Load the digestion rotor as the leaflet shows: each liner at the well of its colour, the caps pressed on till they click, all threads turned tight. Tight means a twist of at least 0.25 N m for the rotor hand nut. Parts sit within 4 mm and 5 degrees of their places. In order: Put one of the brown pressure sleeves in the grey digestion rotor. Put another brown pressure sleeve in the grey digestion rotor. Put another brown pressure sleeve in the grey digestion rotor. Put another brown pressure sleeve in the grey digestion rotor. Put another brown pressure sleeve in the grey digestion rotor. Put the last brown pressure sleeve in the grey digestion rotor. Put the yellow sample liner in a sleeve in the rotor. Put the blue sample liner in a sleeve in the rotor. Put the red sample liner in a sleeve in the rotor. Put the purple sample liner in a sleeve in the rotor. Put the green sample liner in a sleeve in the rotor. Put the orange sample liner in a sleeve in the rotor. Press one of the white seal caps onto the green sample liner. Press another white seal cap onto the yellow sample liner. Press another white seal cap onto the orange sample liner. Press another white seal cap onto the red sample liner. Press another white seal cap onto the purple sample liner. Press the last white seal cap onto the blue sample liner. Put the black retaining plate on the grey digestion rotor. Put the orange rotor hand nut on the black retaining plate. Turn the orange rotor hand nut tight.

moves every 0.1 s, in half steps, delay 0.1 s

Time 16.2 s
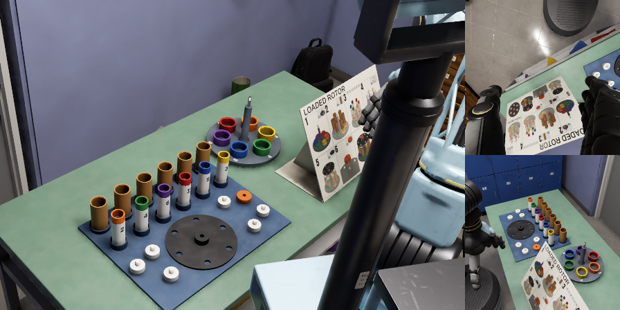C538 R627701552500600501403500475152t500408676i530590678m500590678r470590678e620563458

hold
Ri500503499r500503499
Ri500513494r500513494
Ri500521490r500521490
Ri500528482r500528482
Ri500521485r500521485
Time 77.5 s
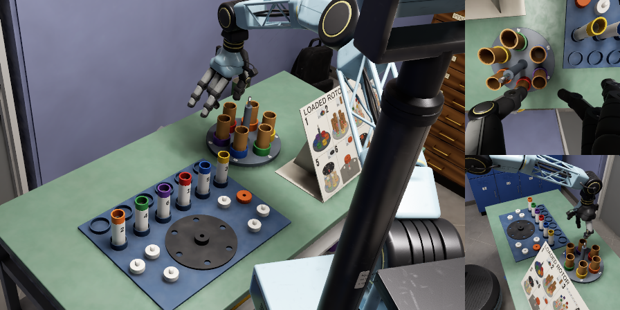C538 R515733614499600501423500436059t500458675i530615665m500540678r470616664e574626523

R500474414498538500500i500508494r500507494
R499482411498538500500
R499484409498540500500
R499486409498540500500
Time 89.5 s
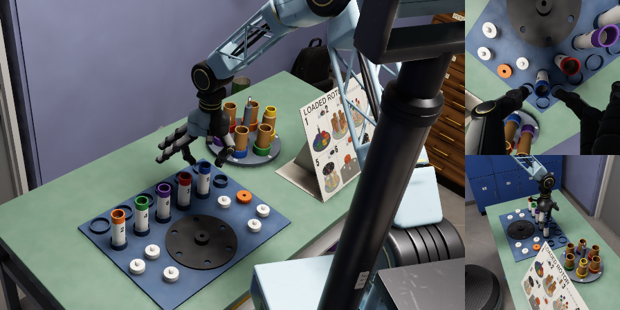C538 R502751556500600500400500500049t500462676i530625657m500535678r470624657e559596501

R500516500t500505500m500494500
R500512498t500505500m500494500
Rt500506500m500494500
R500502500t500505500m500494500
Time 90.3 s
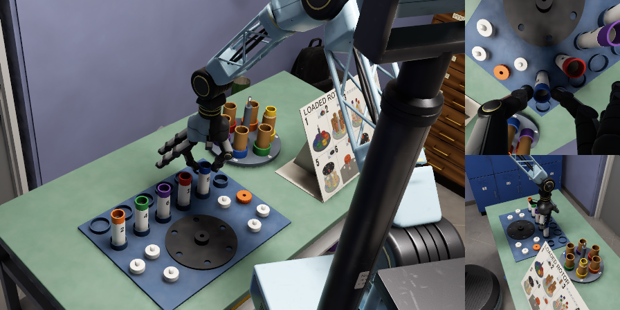C538 R502754556500600500400500500030t500472676i530625657m500525679r470624657e557599503

R500498500t500512495i500493506m500478491r500493506
R500484500t500513496i500493506r500493506e514494501
R500466500t500514496i500492506m500478492r500492506e521484494
R506440505i500492506m500479492r500492506e524470482
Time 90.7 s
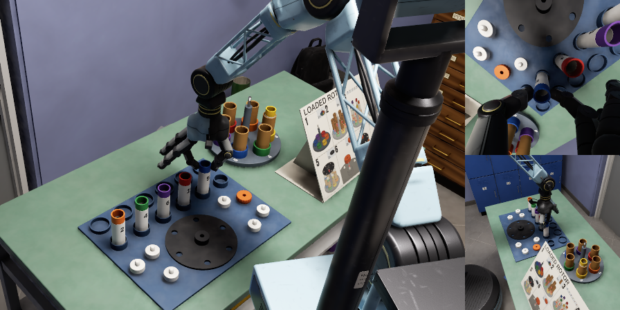C538 R502752556500600500400500500027t500472675i530618663m500523678r470618663e558598503

R507418511498498502500t500513496i500492506r500492506e527460472
R517406532i500492505r500492505e534462477
R531412553500498500500i500492505r500492505e541476488
R543428575500498500500e544492504
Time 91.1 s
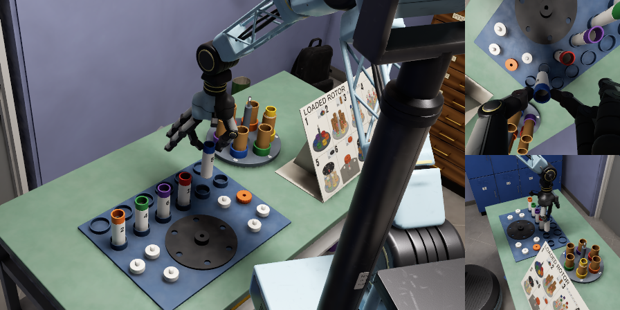C538 R505736561499600500400499499027t500473676i530608670m500523678r470608670e564591498

R548440585498496500500i500493504r500493504
R553448592
R553452594500498500500
R551452593500498502500i500496502r500496502
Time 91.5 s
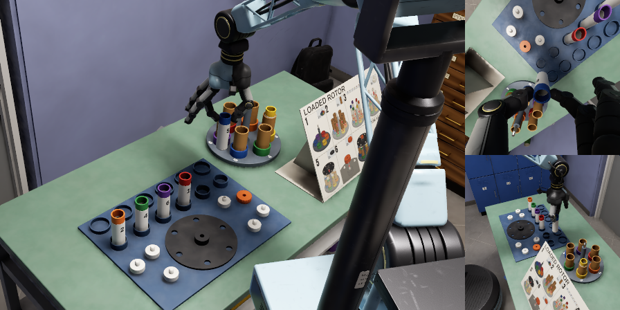C538 R515723579499600500400499497027t500473676i530601674m500523678r470601674e573591501

R551454591
R555462594502498500500
R551476589i500498501r500498501
R538510564500498500500
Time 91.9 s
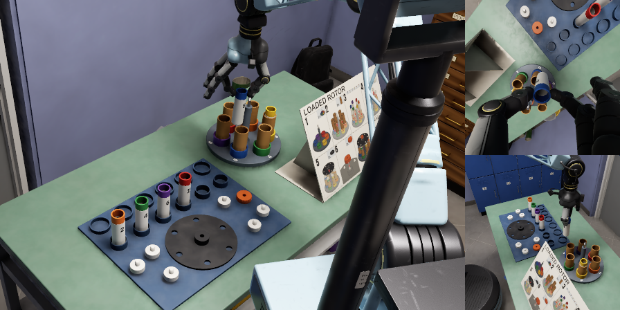C538 R526714598499600500400499495027t500473676i530598675m500523678r470598675e579597506

R519542534
R505548511
R500532502
R500518498
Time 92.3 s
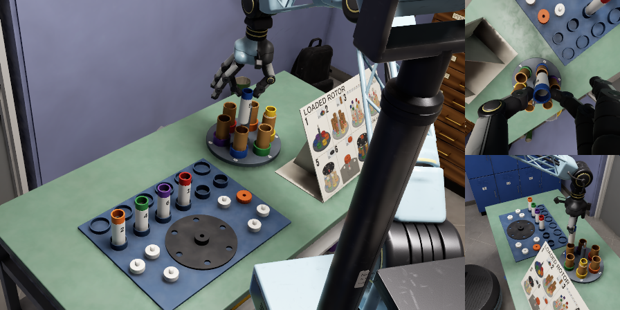C538 R529721605498600499400498495027t500473676i530597676m500523678r470597676e580605512

R500512500
R500506500502500500500
hold
hold
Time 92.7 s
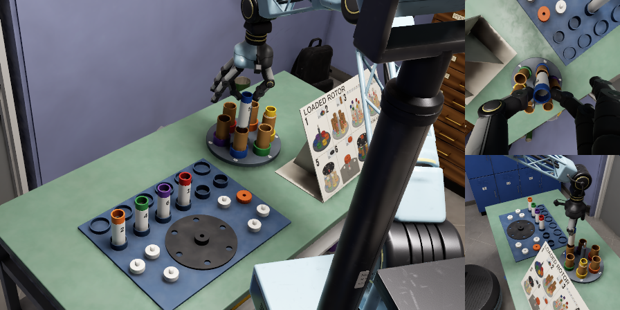C538 R530724605498600500400498495027t500473676i530597676m500523678r470597676e580606513

hold
R498508498500500498500
R498516496502500496500
R496520498
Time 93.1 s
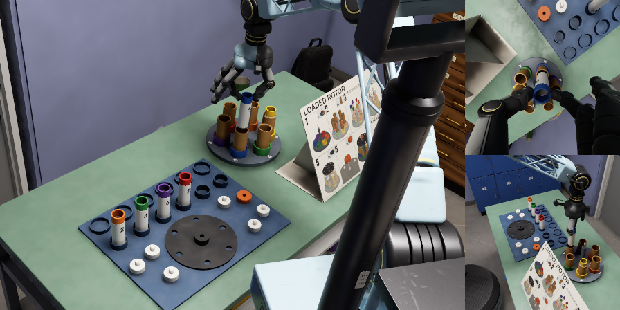C538 R530725605499600500400499495027t500473676i530597676m500523678r470597676e580606513

R498520500
R502522500
R502528500
R502538500
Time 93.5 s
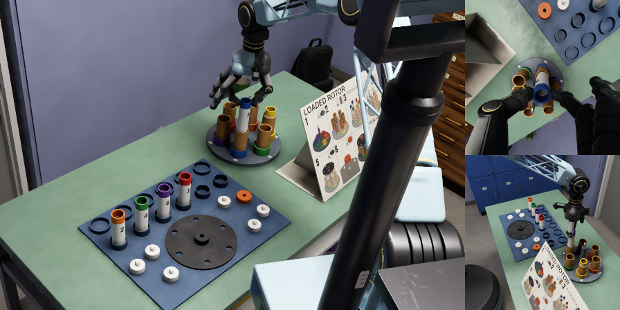C538 R529729605500600501400500495027t500473676i530597676m500523678r470597676e578607514

R500552498
R500566500
R500572500
R500562500
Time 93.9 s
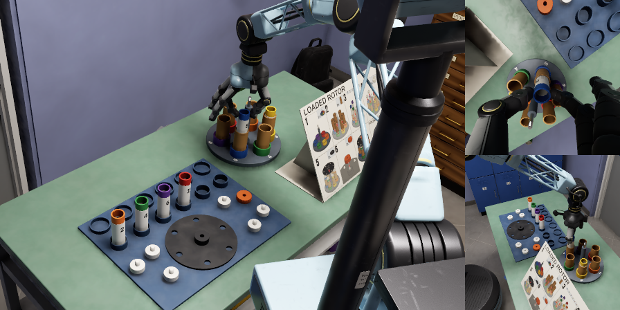C538 R529741605500600501400500495027t500473676i530597676m500523678r470597676e577612517

R500544498
R500526498
R500518498
hold
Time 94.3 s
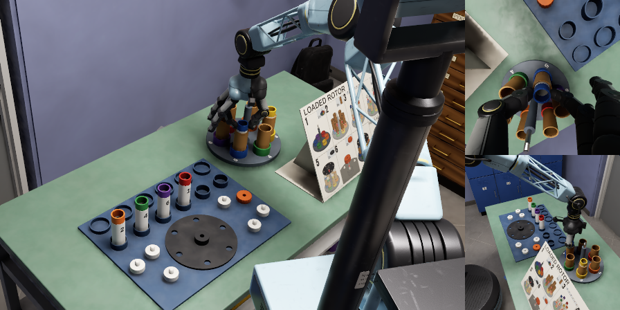C538 R529750605500600501400500495027t500473676i530597676m500523678r470597676e576618520

hold
Rt500510497m500484495r500499500
R500502500t500503499m500494499
Rt500499500m500501500r500501500
R500500500r500501500
R500488500t500499500
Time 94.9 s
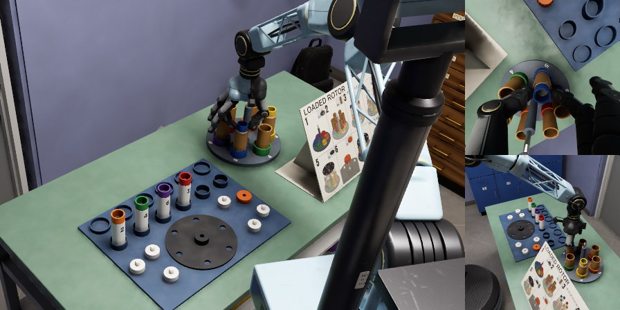C538 R529750605500600501400500495030t500471676i530597676m500525678r470598675e576618520

R500472498t500499500m500500499
R499446494t500497500m500502500
R493428487t500493500i500509495m500508500r500509495
R477424466t500490500i500516490m500512500r500515491
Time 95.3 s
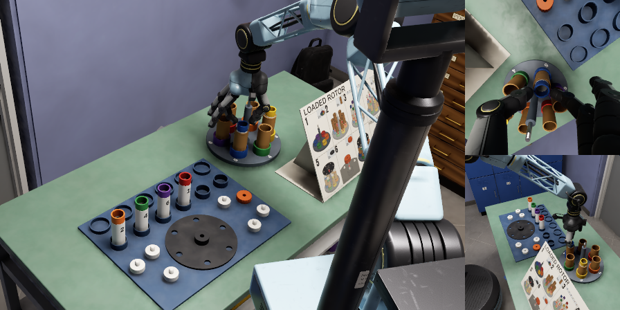C538 R529743604500600501400500495033t500470676i530597676m500526678r470598676e577614518

R460434442502500500500t500488500i500520487m500513500r500520487
R447452422502502500500i500516489m500510500r500518487
R442468414i500513491r500513490
R442482412500502498500i500509493r500508493
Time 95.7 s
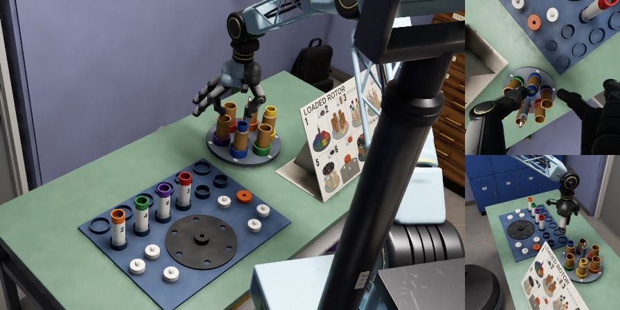C538 R520730591500600503400500496057t500459676i530617663m500539678r470618662e575601509

R441486410502502500500
R441486408r500502498
R443486408502500500500
R443488410i500501499e472466457
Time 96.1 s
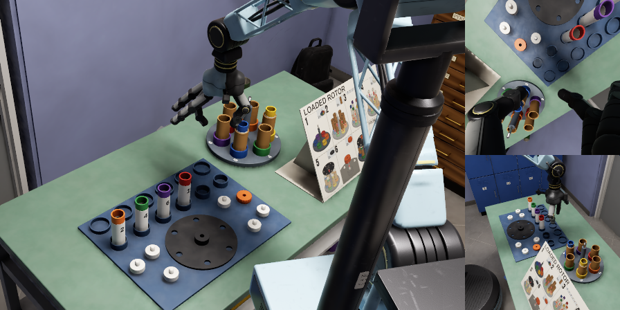C538 R508727572500600505400500497060t500457676i530624658m500541678r470624657e569590499

R441488410502502498500e472470459
R443494410e468472459
R442504412500502500500
R449532425
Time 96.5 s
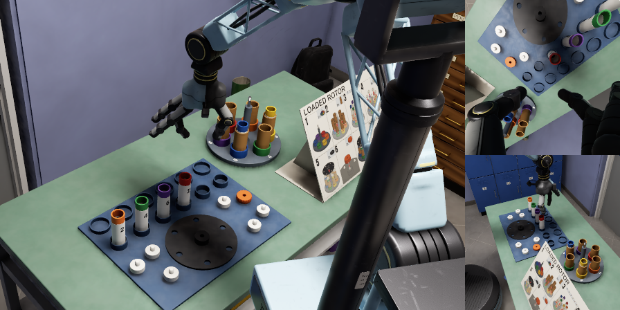C538 R496726553500600507400501498060t500457676i530625657m500541678r470624657e562583489

R460556440500500500500
R479566466
R491558487
R500542498
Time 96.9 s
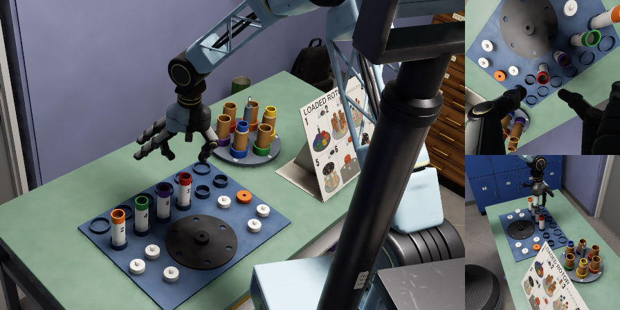C538 R489737542501600507400501498060t500457676i530625657m500541678r470624657e553585488

R502528500
R502516500
R500510500
hold
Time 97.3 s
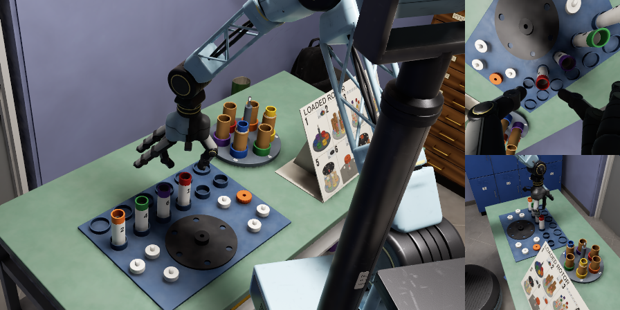C538 R489743542500600507400501498060t500457676i530625657m500541678r470624657e551588490

hold
hold
R502510500t500502500m500498500
R500524500t500505500m500495500
R500536500502500502500
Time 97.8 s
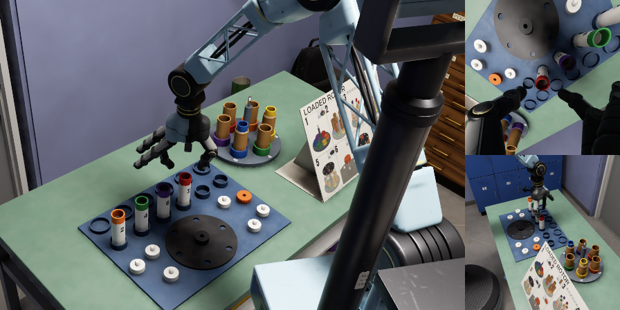C538 R489744542500600507400500498060t500457676i530625657m500541678r470624657e550589491

R500542502t500505500m500495500
R502536500t500505500m500495500
R500528500t500505500m500495500
R500518498t500505500m500495500
